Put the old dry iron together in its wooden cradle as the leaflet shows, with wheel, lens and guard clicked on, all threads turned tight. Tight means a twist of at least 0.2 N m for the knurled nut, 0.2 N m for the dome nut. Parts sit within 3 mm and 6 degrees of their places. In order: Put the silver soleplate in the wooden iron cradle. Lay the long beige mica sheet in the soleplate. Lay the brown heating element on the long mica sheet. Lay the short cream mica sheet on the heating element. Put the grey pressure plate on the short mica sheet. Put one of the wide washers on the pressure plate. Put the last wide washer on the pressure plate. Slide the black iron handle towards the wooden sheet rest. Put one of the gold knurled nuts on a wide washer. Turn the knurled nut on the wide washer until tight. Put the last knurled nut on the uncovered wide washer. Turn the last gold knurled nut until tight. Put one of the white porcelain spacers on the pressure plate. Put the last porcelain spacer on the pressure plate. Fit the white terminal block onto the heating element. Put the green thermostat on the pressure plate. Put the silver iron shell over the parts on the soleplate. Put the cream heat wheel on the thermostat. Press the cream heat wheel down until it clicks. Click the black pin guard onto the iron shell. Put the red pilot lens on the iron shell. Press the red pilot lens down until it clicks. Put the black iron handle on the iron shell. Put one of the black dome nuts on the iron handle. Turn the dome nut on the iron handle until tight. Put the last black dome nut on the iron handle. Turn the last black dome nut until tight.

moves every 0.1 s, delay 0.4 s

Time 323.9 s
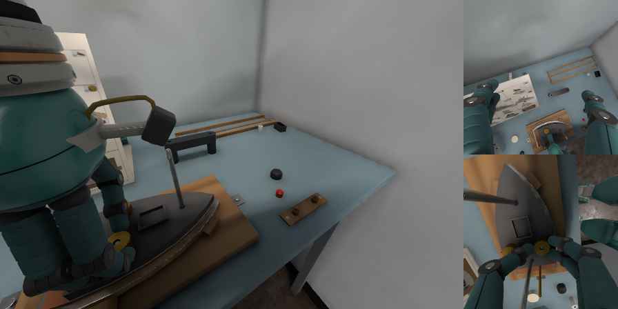C532 R470542274500600500548500413023t500480645i512520647m488519646e532446291 L441458328499586550599494512126t500575645i512426647m488426647e389433252 E492532

hold
hold
hold
R500501500
hold
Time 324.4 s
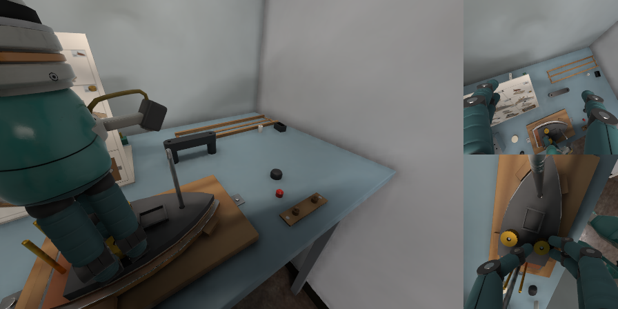C532 R470542273500600500575500434025t500479645i512520647m488520646e532448292 L441458328499586550599494512126t500575645i512426647m488426647e389433252 E492532

R500501500
Re498496498
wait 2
Rt500504500i500495500m500496500
hold
R499499500501500500500t500504500i500495500m500496500
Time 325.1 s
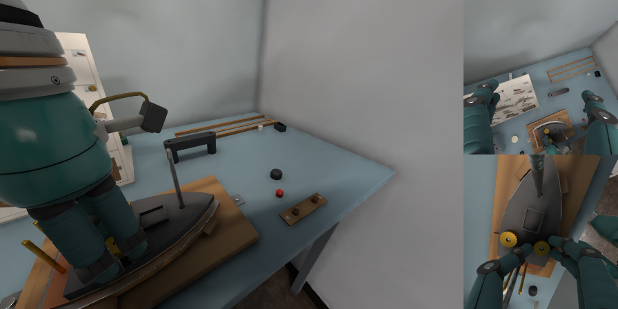C532 R470542273500600500575500434025t500479645i512520647m488520646e532447291 L441458328499586550599494512126t500575645i512426647m488426647e389433251 E492532

Rt500504500i500495500m500496500
R500500500t500504500i500499499m500495500
Rt500501500i500498499m500499500
R500500500500504500500t500513494i500488495m500491496
R500500500500508500500t500523488i500480492m500483492
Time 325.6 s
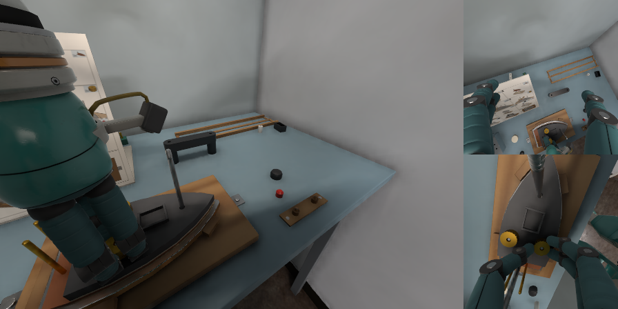C532 R469542273500600501575500434018t500482645i512517647m488517646e531446291 L441458328499586550599494512126t500575645i512426647m488426647e389433252 E492532

R500500500500514500500t500525487i500479491m500481491
R500500500500520500500t500525487i500479491m500481492
R500499500500523500500t500528484i500477489m500478490
R500499500500524500500t500531482i500475488m500476489
R500499500500523500500t500532481i500474487m500475488
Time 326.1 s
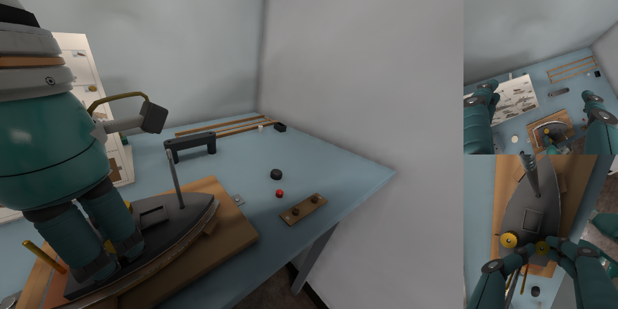C532 R469542274500600501569500428013t500484645i512515646m488515646e531446291 L441458328499586550599494512126t500575645i512426647m488426647e389433252 E492532

R500499500500523500500
R500499500500524500500
R500499500500524500500
R500499500500524500500
R500499500500522500500
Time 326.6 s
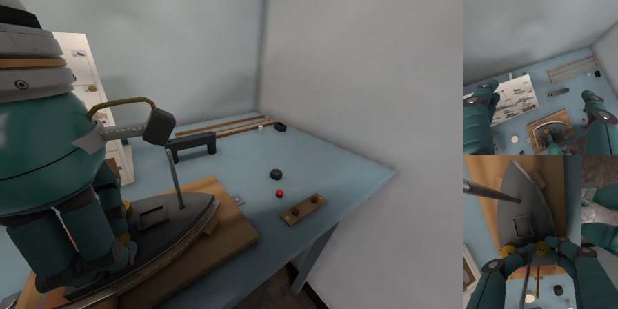C532 R470542274500600501534500406012t500485644i512514646m488514646e530445290 L441458328499586550599494512126t500575645i512426647m488426647e389433251 E492532

R500499500500514500500
hold
hold
Rt500525487i500480491m500480491
R499499500500501501500t500509497i500493498m500493498
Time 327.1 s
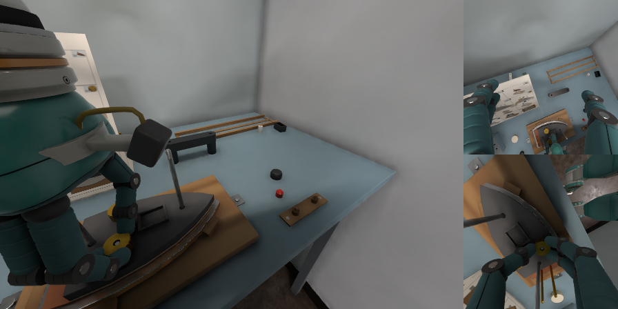C532 R470542274501600500494500400012t500485644i512514646m488514646e530443290 L441458328499586550599494512126t500575645i512426647m488426647e389433251 E492532

R499499500500498501500t500499500i500501500m500501500
R499499500500492500500t500498500i500502500m500502500
R499500500500480500500t500497500i500503500m500503500
R499500499500468500500
R500500499500462500500m500502500
R500500500500462501500i500501499
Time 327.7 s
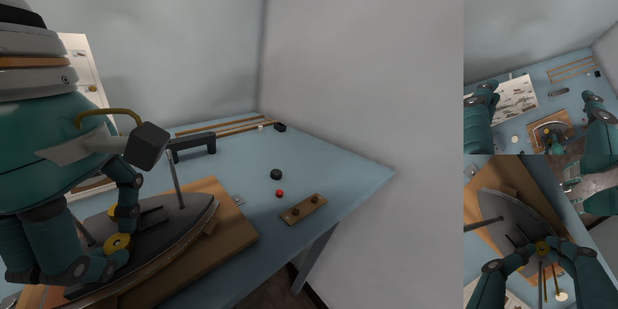C532 R470542274500600500496500400016t500483645i512516647m488516646e530443290 L441458328499586550599494512126t500575645i512426647m488426647e389433252 E492532

R500500500500462501500
R500500500500464500500e500503501
R500500500500478500500
R500500500500493500500i500501501
Rt500499500m500501500
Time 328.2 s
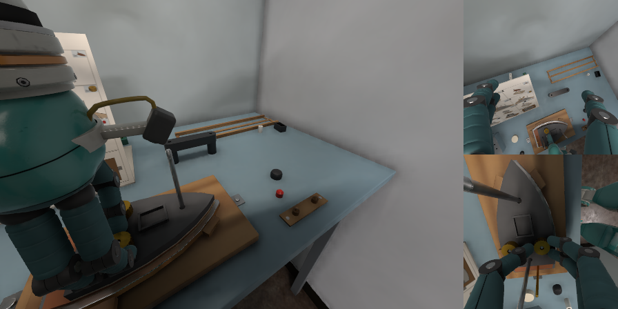C532 R469542274500600500555500416021t500481645i512519646m488519646e532447292 L441458328499586550599494512126t500575645i512426647m488426647e389433252 E492532

R500500500t500498500
Rt500503500i500496500m500496500
Ri500494499
Rt500504500
Rt500504500i500499500m500495500
Rt500512496i500490497m500491497
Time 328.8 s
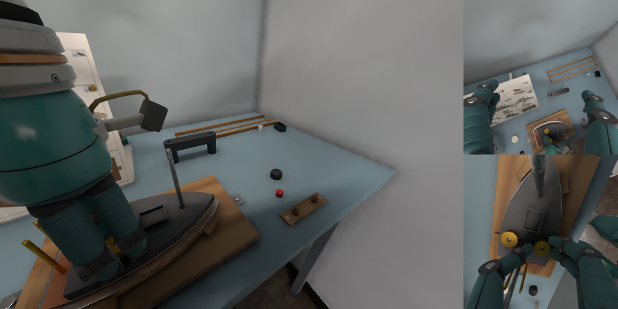C532 R469542274500600500575500434023t500480645i512520647m488520646e532447292 L441458328499586550599494512126t500575645i512426647m488426647e389433252 E492532

Rt500524488i500480492m500481492
Rt500527485i500478490m500479490
R500500500501503500500t500523488i500481492m500482492
R500500499501508500500t500524488i500480492m500481492
R500500500500515500500t500525487i500479491m500479491
R500500500499519500500t500528484i500476489m500477489
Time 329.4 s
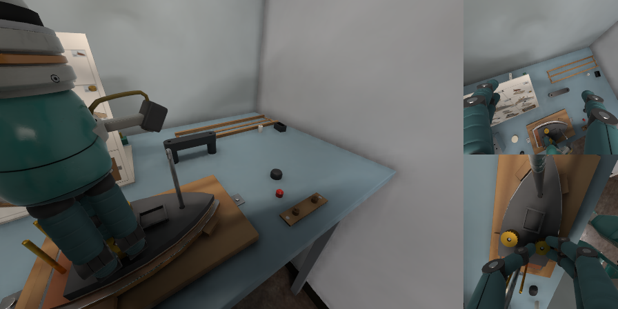C532 R469542274500600500575500434012t500485645i512515646m488515646e532447292 L441458328499586550599494512126t500575645i512426647m488426647e389433252 E492532

R500500500500514500500t500531481i500474487m500474487
Rt500533480i500473487m500472486
hold
hold
Rt500518492i500486495m500485495
